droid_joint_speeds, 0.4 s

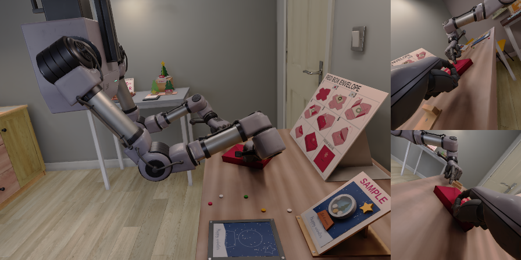R joints 26 -1 83 57 -99 -67, 523 -86 12, -5 34 -94, 11 94 33, 0, tips 33 78 95, 26 108 122, 5 40 64, -11 38 59, -27 37 54. L joints 3 8 109 65 -78 -57, 465 121 11, 16 -44 -88, -37 80 -47, 0, tips 32 -78 94, 26 -110 121, 5 -40 64, -11 -38 59, -27 -36 54. Torso joints 490. Base. Camera 315 -911 456, 3 94 -33, 99 -7 -10

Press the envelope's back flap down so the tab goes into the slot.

[0.02, 0.00, 0.08, 0.02, -0.05, 0.08, 1.00, 0.000, 0.000, 0.000, -0.001, 0.008, -0.003, 0.000, 0.000, 0.000, 0.000, 0.000, 0.000, 0.000, 0.000, 0.000, 0.21, -0.23, 0.08, -0.52, -0.73, 0.14, 1.00, 0.000, 0.000, 0.000, 0.000, 0.000, 0.000, 0.000, 0.000, 0.000, 0.000, 0.000, 0.000, 0.000, 0.000, 0.000, 0.000, 0.000, 0.000, 0.000]
